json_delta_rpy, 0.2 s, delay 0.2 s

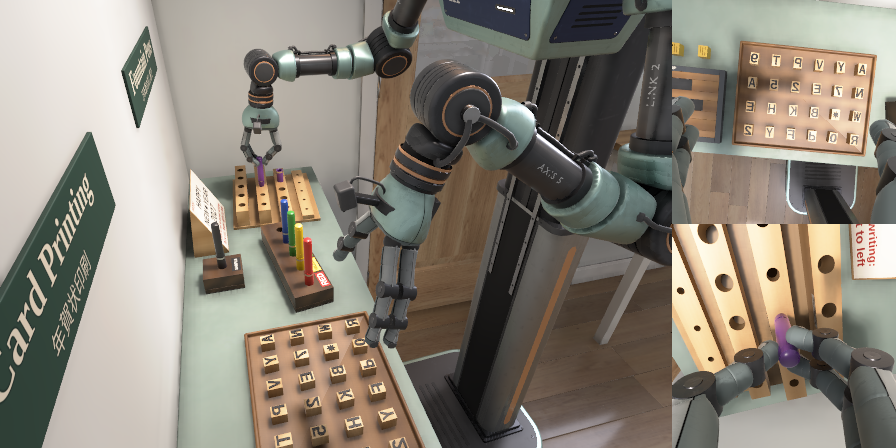R 426 -418 126, 9 -4 -100, 97 -22 10, 3, tips 0 -11 144, 12 10 146, -12 9 146. L 402 264 269, 37 0 -93, 0 -100 0, 126, tips 0 75 145, 12 -74 147, -12 -74 147. Base. Camera 546 626 625, -25 -79 -56, -96 30 0

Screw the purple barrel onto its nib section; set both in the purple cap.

{"right": {"position": {"x": 0.8, "y": -1.5, "z": 0.0}, "rotation": {"roll": 0.0, "pitch": 0.0, "yaw": 23.3}, "grip": 0.00}}
